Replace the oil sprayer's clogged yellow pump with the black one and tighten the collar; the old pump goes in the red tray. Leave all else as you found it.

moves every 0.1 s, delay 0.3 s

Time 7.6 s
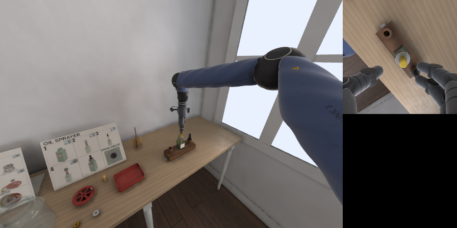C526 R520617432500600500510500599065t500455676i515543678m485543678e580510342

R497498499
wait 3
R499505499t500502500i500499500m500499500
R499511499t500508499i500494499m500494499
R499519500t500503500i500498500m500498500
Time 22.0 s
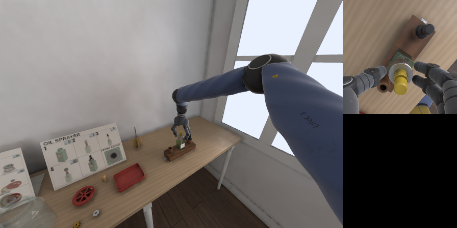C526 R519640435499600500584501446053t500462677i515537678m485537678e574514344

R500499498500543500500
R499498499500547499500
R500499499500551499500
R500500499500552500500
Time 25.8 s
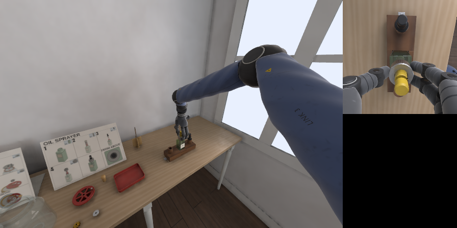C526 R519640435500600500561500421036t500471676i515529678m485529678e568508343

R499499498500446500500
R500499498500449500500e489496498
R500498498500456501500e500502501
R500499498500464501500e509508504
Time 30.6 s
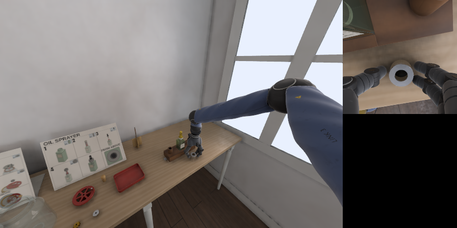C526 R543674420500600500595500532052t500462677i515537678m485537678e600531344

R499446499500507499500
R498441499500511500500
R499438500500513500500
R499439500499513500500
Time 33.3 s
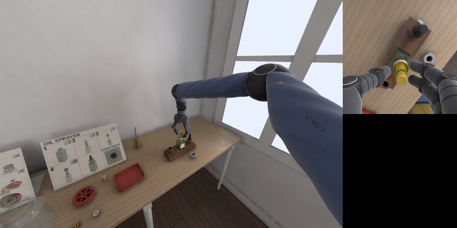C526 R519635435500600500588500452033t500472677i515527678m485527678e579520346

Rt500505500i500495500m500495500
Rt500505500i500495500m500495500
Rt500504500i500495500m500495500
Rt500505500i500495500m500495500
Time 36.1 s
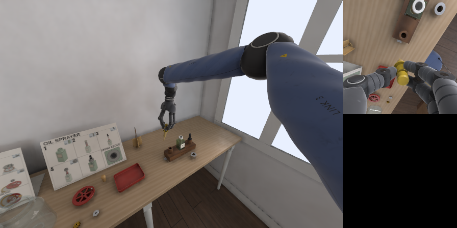C526 R488607414484597480578500437009t500484676i515516678m485515677e567501340

R450507466490508510500
R451507466491509511500
R450508466491509511500
R451514466491509511500
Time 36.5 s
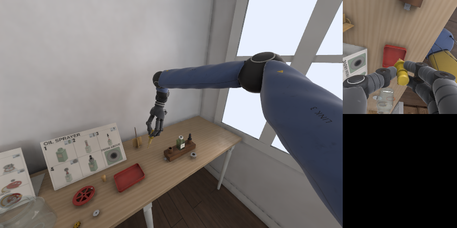C526 R467610400470590469570500429009t500484676i515516678m485515677e570513345

R454522469492508512500
R462535473493508512500
R470546479493508511500
R481553486494507510500
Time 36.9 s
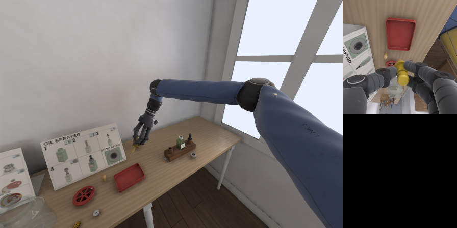C526 R447614386454581463561499421009t500484676i515516678m485515677e576532350

R489556492495506508500
R496553496497505506500
R499546498498504505500
R500534498499503504500
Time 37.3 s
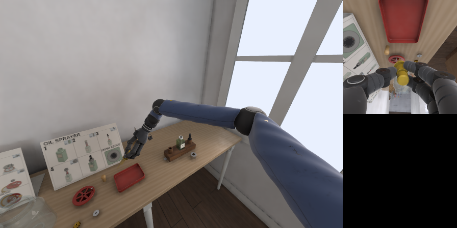C526 R436634379440570461553499415009t500484676i515516678m485515677e581560352

R500522499
R500510499500501501500
hold
hold
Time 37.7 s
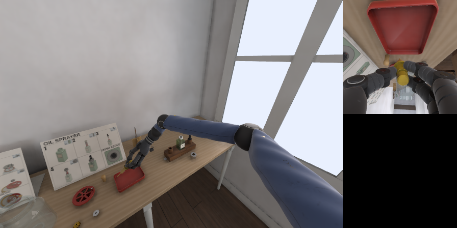C526 R435652378434564462549500413009t500484676i515516678m485515677e585580350

hold
R499499500
R499500500
R499505499t500509497i500492497m500494498
R499512498t500508497
R500518498m500495498
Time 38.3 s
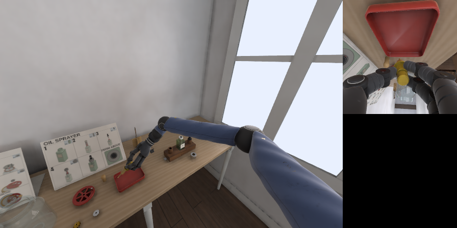C526 R435653378433564463549500413009t500484676i515516678m485515677e585581350

R501520499t500507497i500493497
R503519501
R505516502i500493498
R507514503m500496499
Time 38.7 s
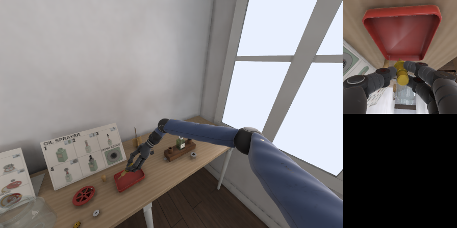C526 R435657378433564462549500413009t500483676i515516678m485515678e585584350

R507514503
R505513502
R503511502t500504499i500495498m500498499
R502507501t500501500i500498499m500499500
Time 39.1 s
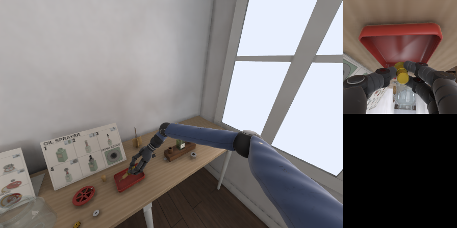C526 R437665379433564462549500413009t500483676i515516678m485514677e585587349

Rt500499500i500500499m500501500
Rt500498499i500502499m500502500
Rt500497499i500503499m500504500
Rt500496500i500504500m500505501
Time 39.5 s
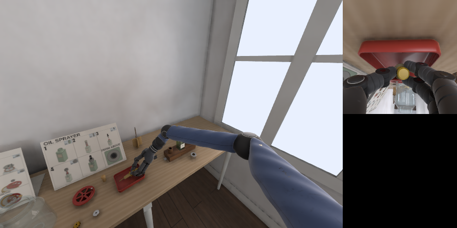C526 R439670380433564462549500413011t500483676i515517679m485515677e586590349

Rt500492501i500508500m500509501
Ri500506500
Rt500496500i500504500
Ri500501500
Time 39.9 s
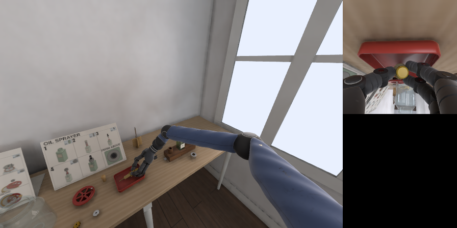C526 R439670380433564463549500413017t500479676i515520678m485518677e586589349

hold
hold
Rt500499500
hold
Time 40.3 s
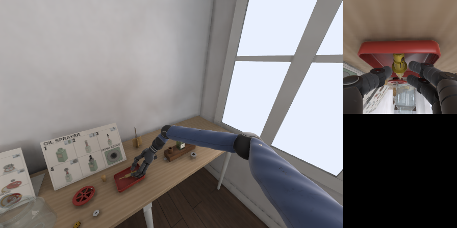C526 R439670380433564463549500413029t500473676i515526678m485525678e586589349

hold
hold
R500492500t500499500m500501500
R502483501500500499500t500496500i500504500m500505500
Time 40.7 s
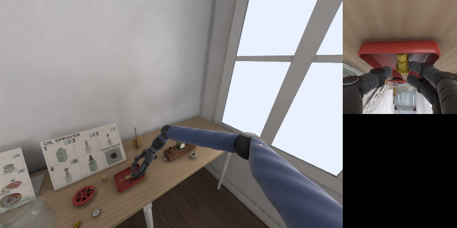C526 R439670380433564463549500413030t500473676i515526678m485525678e586589349

R505469503502499496500t500495500
R509456506504498493500i500504500
R512446509507498489500
R515443511509497485500
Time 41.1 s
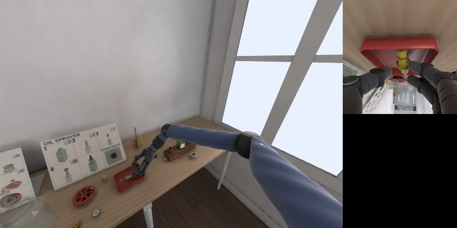C526 R440667381433564463549500413032t500472676i515526678m485526678e586587349

R520442514510496483500
R527446518509496483500e481417498
R536457525508496485500
R543469531508496487500
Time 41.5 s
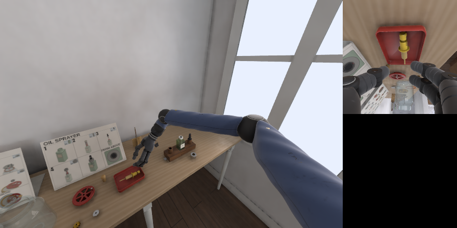C526 R445646385444577468551501414040t500468676i515530678m485530678e585564352

R549483534507496489500
R553492536506496490500
R554498536505496491500
R553498536505496492500
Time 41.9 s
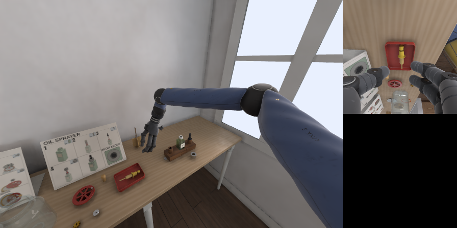C526 R460628395463590476556501417040t500468676i515530678m485530678e581534350

R552499535505497493500
R553499536506497492500
R553499536506497492500
R552499536506496492500
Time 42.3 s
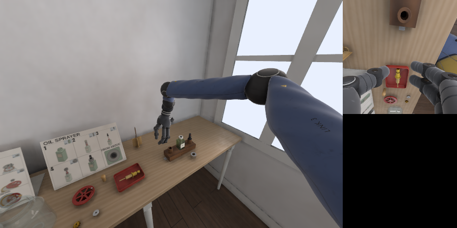C526 R483626410475595481560500420040t500468676i515530678m485530678e580523347

R553499535506496493500
R554499536506497493500
R553499536506497493500
R551501535506497492500t500502500i500498500m500498500
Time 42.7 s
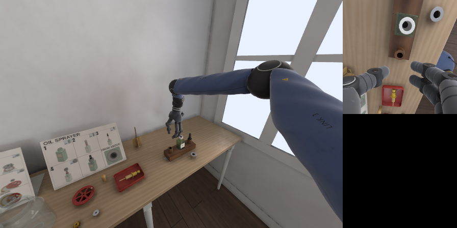C526 R505626426485598488564500423040t500468676i515530678m485530678e579517345

R547510532506497493500i500497499m500497499
R540521527506497494500i500498500m500499500
R526531516t500502500i500497500m500498500
R510534506t500501500i500500501m500500501
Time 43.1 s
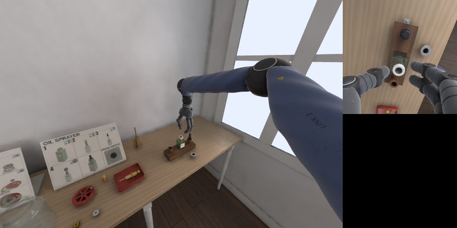C526 R528626441494600495568500426040t500468676i515530678m485530678e577516345

R501535501i500501500
R499531500i500501500m500501500
R499526498501500499500
R499518499
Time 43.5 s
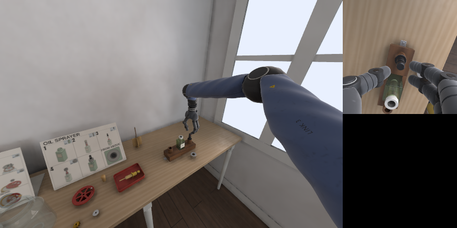C526 R539638449499600499569500428035t500470676i515527678m485528678e577523347

R499510499
hold
hold
hold
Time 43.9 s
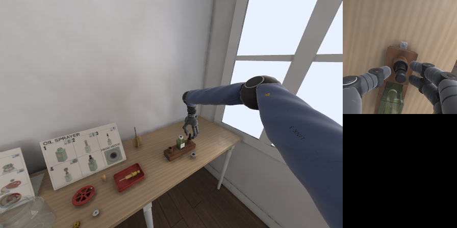C526 R540649449500600500570500428036t500470676i515528678m485529678e578530349

hold
Rt500502500i500497500m500497500
R498499499t500503499i500496499m500497499
R498499498t500502500i500497500m500497500
Rt500504499i500496499m500496499
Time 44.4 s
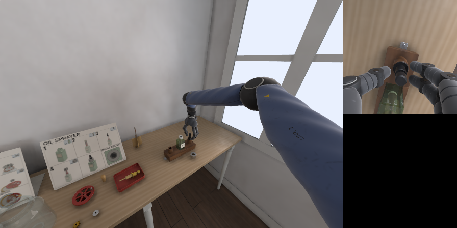C526 R540650449500600500570500428036t500470676i515528678m485529678e578531349

Rt500500501i500500501m500499500
Rt500503499i500497499m500497499
Rt500501501i500497501m500498501
Rt500504501i500495500m500496501
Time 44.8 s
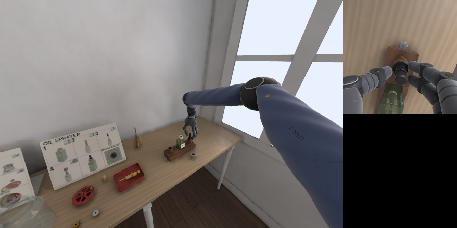C526 R540650449500600500570500428028t500474676i515524678m485525678e578530349

Rt500503501i500496500
Rt500505500i500494500m500495500
Rt500506500i500495500m500494500
Ri500495500m500494500
Rt500505500i500494500m500494500
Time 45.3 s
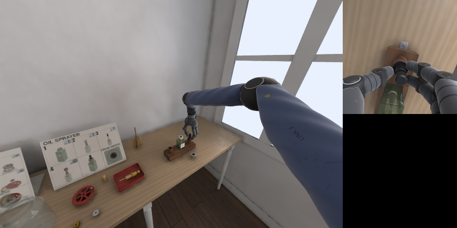C526 R540650449500600500570500428022t500477677i515521678m485522678e578530349

Rt500500499i500499500m500494500
Rt500504498i500497498m500497498
Rt500510496i500493497m500493497
Rt500515495i500490496m500492496
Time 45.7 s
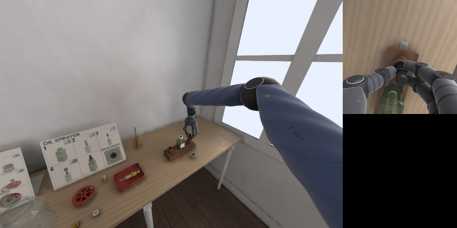C526 R539650449500600500570500428012t500481677i515516679m485516679e578530349

Rt500511496i500493497m500493497
R499495499i500492497
R499489499
R499482499
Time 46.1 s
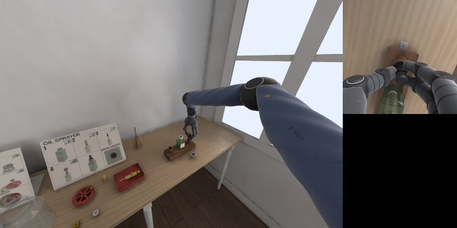C526 R540651449500600500570500428010t500483676i515515678m485515678e578531349

R499476499
R498468499
R498458499
R499451498
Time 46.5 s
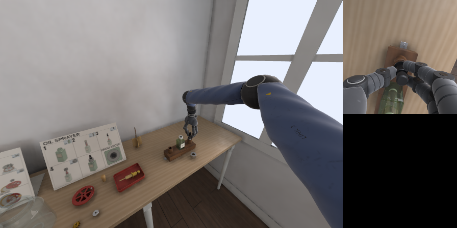C526 R540647449500600500570500428009t500483676i515515678m485515678e578528348

R499448499
R495448496
R488451492t500511496i500491497m500491497e483474493
R479459486t500512495i500490496m500490496
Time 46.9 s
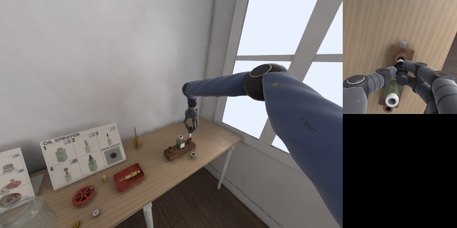C526 R539631449500600501570501428009t500483676i515515678m485515678e578518345

R468473478t500513495i500489496
R461488474m500489496
R462499475
R470506480
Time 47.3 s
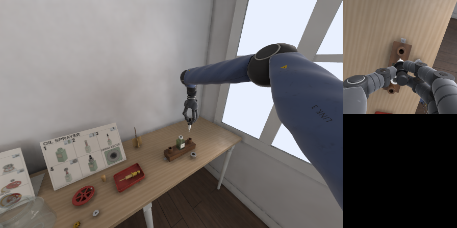C526 R535611446500600501570501428009t500483676i515515678m485515678e574506341

R482510488
R493509495
R497504498
R499500498
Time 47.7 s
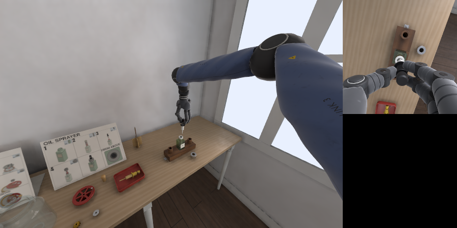C526 R521609436500600501570500428009t500483676i515515678m485515678e574502340

hold
hold
hold
R499505499
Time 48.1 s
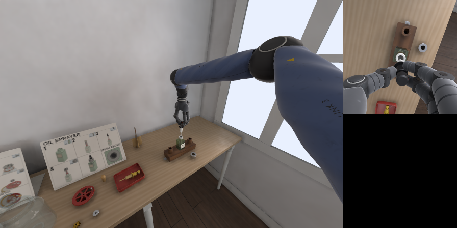C526 R519612435500600500570500428009t500483676i515515678m485515678e574503340

R499512499
R499519499
R499521499
R499520498
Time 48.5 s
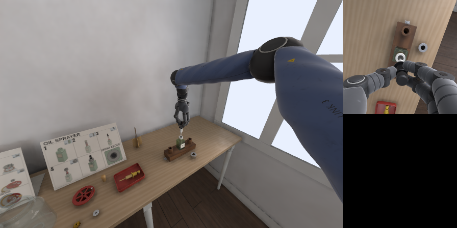C526 R519614435500600500570500428009t500483676i515515678m485515678e574504340

R499517499
R498513499
R498510499
R498512499
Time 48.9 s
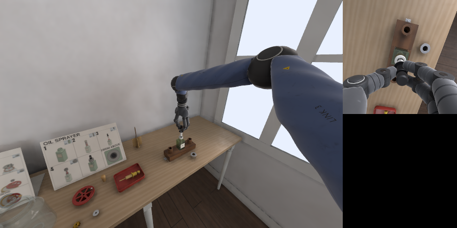C526 R519622435500600500570500428009t500483676i515515678m485515678e576509342

R499515499
R499516499
R499514499
R498511499
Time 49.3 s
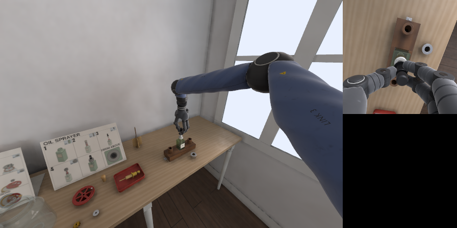C526 R519628435500600500570500428009t500483676i515515678m485515678e576512344

R498507499
R499503499
hold
hold
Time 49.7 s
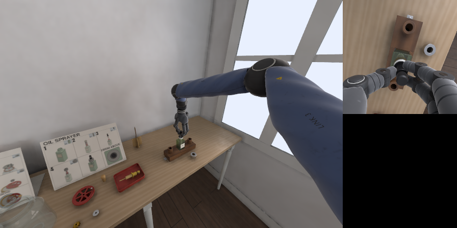C526 R519634435500600500570500428009t500483676i515515678m485515678e576516345

hold
R499500499t500507497i500494498m500495498
Rt500501500i500499500m500499500
Rt500498500i500502500m500502500
Rt500497500i500503500m500503500
